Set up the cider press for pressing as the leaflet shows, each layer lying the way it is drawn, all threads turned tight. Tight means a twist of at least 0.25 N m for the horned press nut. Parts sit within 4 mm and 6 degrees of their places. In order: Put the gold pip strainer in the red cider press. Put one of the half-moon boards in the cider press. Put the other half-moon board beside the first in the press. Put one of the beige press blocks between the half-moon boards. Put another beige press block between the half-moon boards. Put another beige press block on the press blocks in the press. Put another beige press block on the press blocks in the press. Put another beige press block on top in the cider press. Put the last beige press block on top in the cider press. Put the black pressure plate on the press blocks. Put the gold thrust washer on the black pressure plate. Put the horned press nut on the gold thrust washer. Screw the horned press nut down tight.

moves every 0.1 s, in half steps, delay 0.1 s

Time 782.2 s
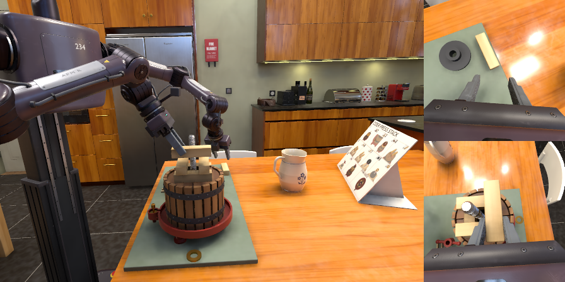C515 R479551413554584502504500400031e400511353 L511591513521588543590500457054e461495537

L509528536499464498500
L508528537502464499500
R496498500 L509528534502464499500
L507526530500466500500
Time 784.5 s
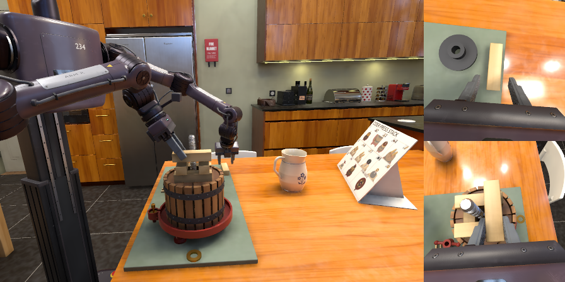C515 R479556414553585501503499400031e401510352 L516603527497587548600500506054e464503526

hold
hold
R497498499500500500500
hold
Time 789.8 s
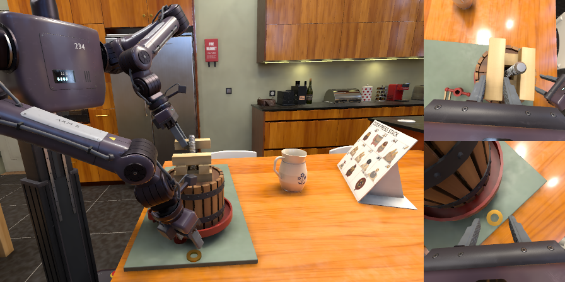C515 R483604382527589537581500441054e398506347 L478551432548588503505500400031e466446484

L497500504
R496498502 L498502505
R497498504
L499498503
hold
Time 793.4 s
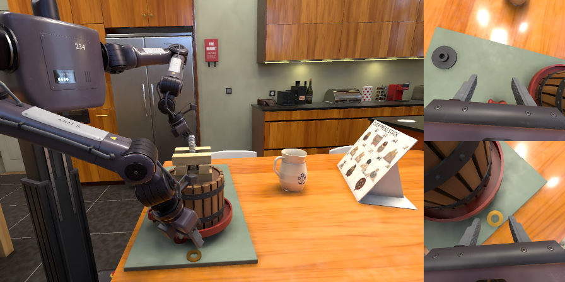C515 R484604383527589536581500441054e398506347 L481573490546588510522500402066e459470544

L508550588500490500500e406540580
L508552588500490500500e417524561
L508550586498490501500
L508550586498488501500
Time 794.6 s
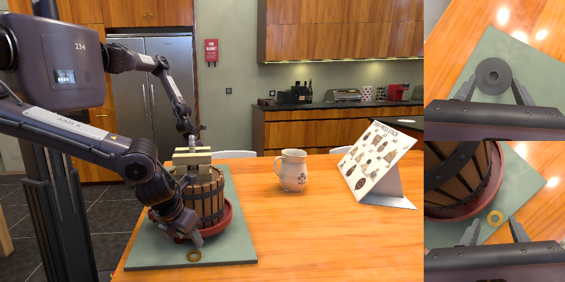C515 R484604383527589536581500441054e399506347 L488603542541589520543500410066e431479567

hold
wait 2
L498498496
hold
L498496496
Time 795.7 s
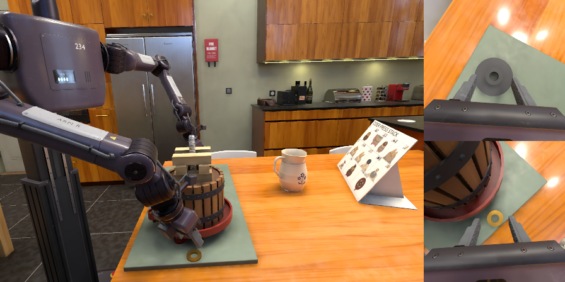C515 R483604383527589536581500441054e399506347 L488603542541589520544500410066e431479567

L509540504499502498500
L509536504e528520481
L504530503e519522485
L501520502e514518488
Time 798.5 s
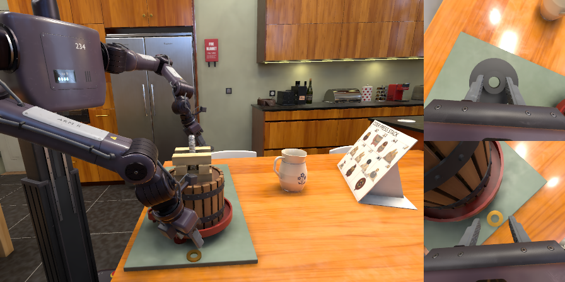C515 R484604383527589536581500441054e398506347 L489575511543589515535500406041e435478565

L493432409501520497500
L492432407501520497500e568498449
L492432407500522500500e567490443
L492432407500522500500e568472435
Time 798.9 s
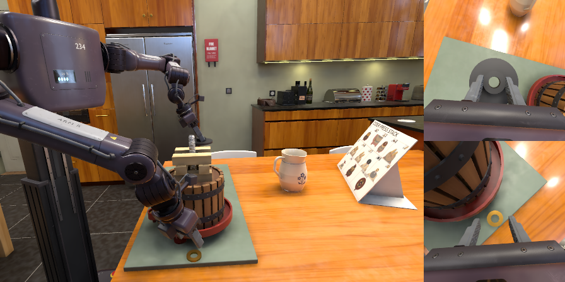C515 R484604383527589536581500441054e398506347 L488561491545589509520500402041e447479557

L492434407500524500500e565452430
L492434407499524498500e554434427
L490438406499524498500e545426422
L490442406502526499500e535422421
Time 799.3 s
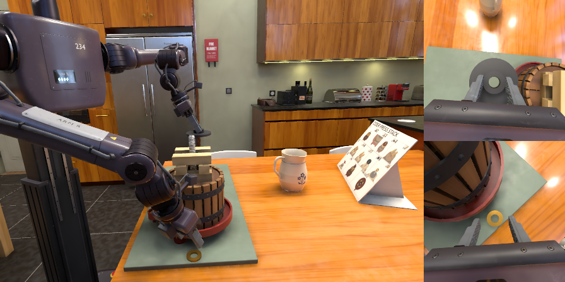C515 R484604383527589536581500441054e398506347 L487547471546589500502499400041e460469543

L491446401500528500500e524418416
L492450398499528498500e512416415
L492458398499530498500e506432416
L493468395500530500500e509460426
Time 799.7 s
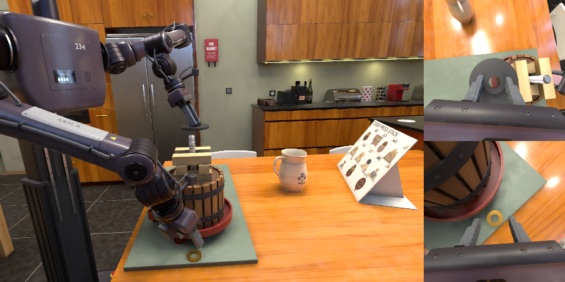C515 R484604383527589536581500441054e398506347 L485537449545589492481500402041e465451525

L493480395500532500500e512486428
L494490402497532499500e511498438
L496498423497524499500
L497500450499516498500
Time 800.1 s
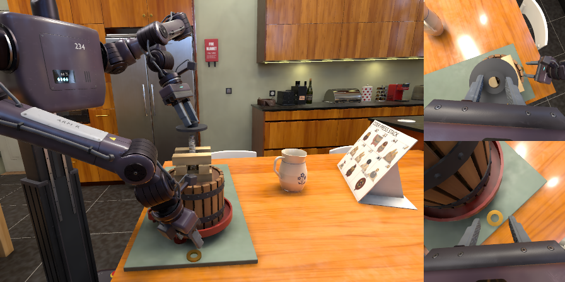C515 R483604382527589537581500441054e398506347 L484534427542589481459500409041e467446509

L495500478499508498500
hold
L497496504
hold
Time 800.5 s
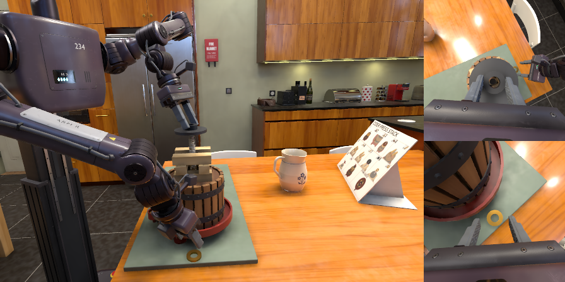C515 R483604382527589537581500441054e398506347 L484535422541589479454500411041e468446504

hold
hold
hold
L497496504
hold
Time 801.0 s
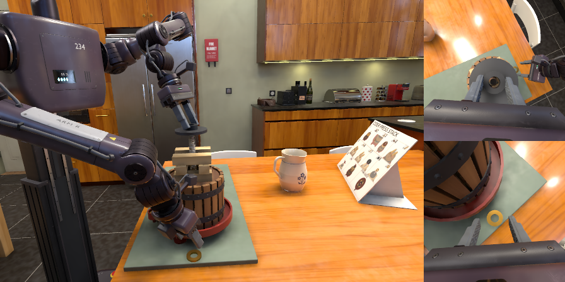C515 R483604382527589537581500441054e398506347 L484535422541589479454500411041e468446504

hold
hold
L496504502500502500500
L498514501
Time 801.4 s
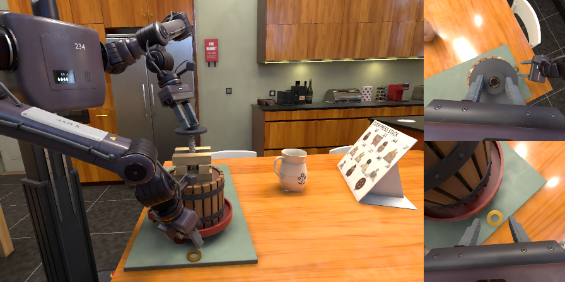C515 R483604382527589536581500441054e398506347 L484535422541589479454500411041e468446505

L498516501
L498514501
L496520502
L495528503
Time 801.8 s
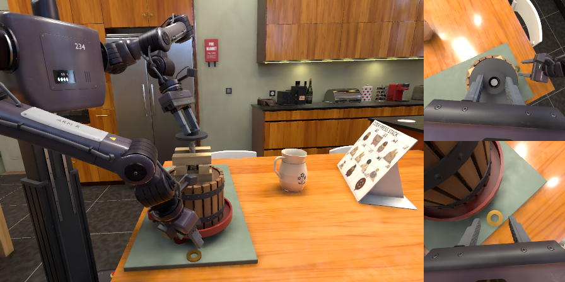C515 R484604382527589537581500441054e398506347 L485539422541589479454500411041e469449504

L496532502
L496530500
L497526499
L496524502e504512491
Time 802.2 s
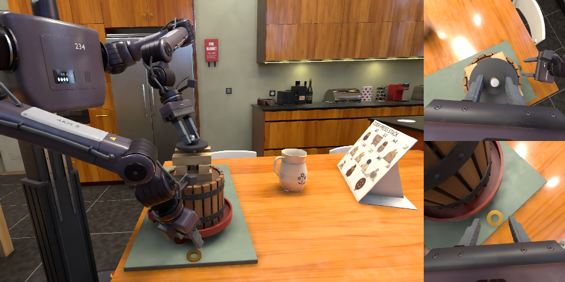C515 R483604382527589536581500441054e398506347 L484547422541589479454500411041e470453503

L496512502e502506495
Le501502497
hold
L496496502
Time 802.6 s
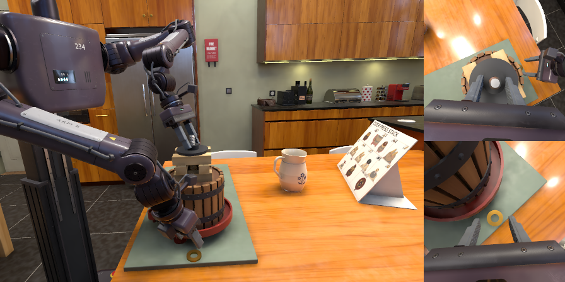C515 R483604382527589536581500441054e398506347 L484550422541589479454500411041e471454502

L496500502500500500513
L498498501
hold
hold
R498502501 L496496502
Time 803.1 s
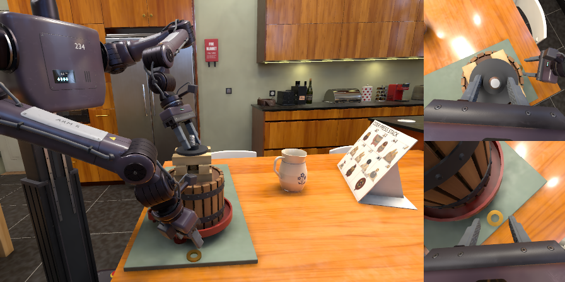C515 R483604383527589537581500441054e398506347 L485550422540589479454500411054e471454502

R500520504 L491474505
R503538510500498500500 L483450511500498500510
R504542512 L473436525502488504500
R504540512 L465436541504478507500e484462513
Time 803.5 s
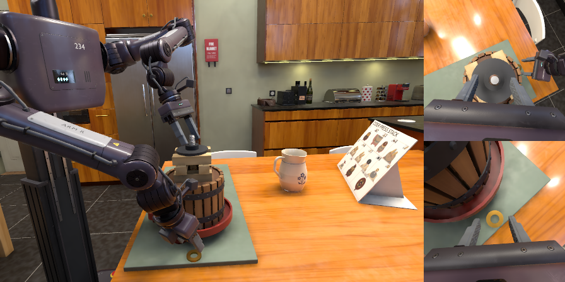C515 R484609383527589537581500441054e400508350 L483545423541589479454500411064e470451503

R502534508500500500500 L463454546503470510500e483462507
R500524504500500500460 L465482550503464510500e484464499
R499512503500500500460 L469510550504464512500e489476492
R499502503500500500460 L471530549504464512500e493486490
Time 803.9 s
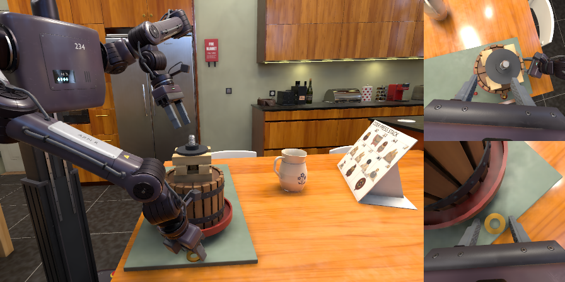C515 R485617385526589537581500442054e403512357 L476535433538592489474499403064e466443506

L474546550502464512500e501502493
L476554549501462511500
R496498502500500500460 L476560549501464511500
R496498502500500500490 L475566547499464512500
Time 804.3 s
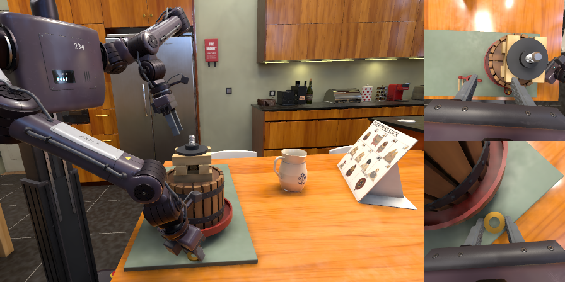C515 R485617385526589537581500442038e404512358 L471545444532595500502499400064e466443505

R496498502500500500490 L476568544497464511500
R496498502500500500490 L477568543497464511500
L478568541497464511500
L482570539497464511500
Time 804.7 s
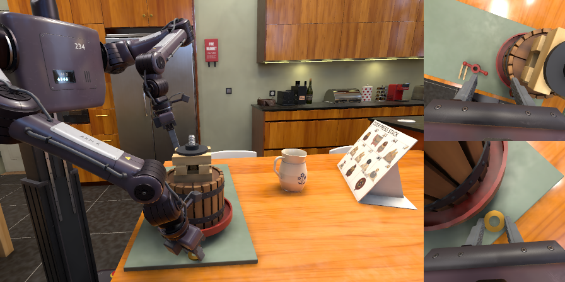C515 R485617385526589537581500442038e404512358 L466560454522597506530500405064e470453508

L483570536496464509500
L483570532494464510500e505566536
L486570530494464510500e500582547
L488570529493464508500e496574545
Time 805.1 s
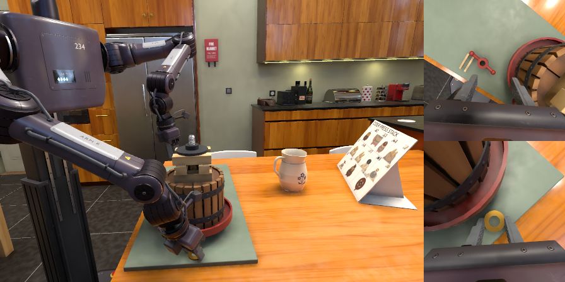C515 R485617385526589537581500442038e404512358 L462576461512599508555500417064e472466514

L489572526492464506500e493560542
L490570523490466507500e484560542
L491568522490466507500
L492564520491468505500
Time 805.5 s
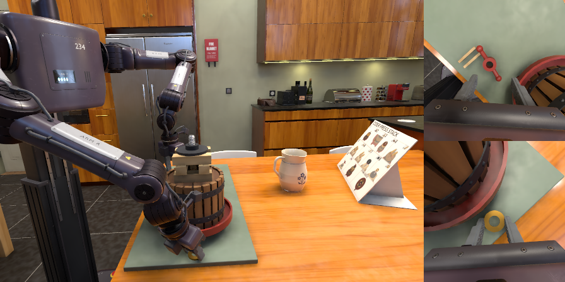C515 R485617385526589537581500442038e404512357 L460592467504600505576500435064e470481524

L494550514493474504500
L495534507495482503500
L497516504
L497502499500498500500
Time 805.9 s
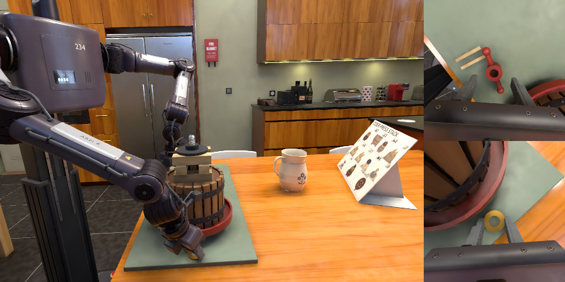C515 R485617385526589537581500442038e404512357 L460604471500600500587500451064e467488529

L497498499
hold
hold
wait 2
R495498498
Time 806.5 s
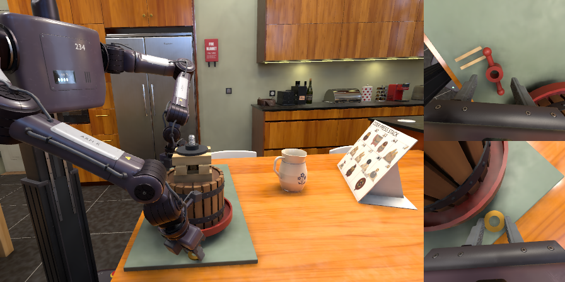C515 R485617385526589537581500442038e404513357 L460604471500600500588500452064e467488529

hold
hold
hold
R497476499
R497450499
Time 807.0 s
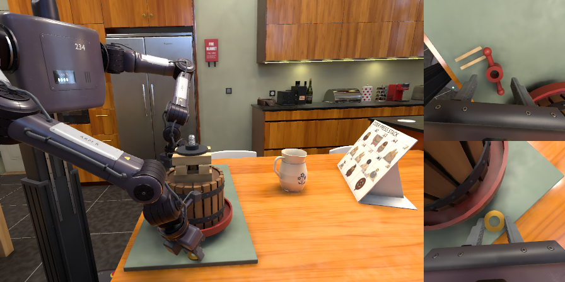C515 R485617385526589537581500442038e403512357 L460604471500600500588500452064e467488529

R494424501
R491408505
R488400506
R483400511503502501500
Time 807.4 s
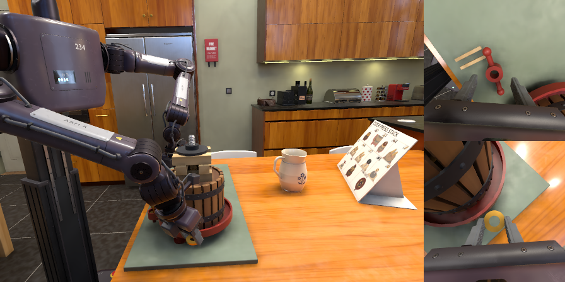C515 R485602385527589537581500441038e400506348 L460604471500600500588500452064e467488529

R481400515
R482402518500504500500
R487402523500506500500
R491402530500506500500
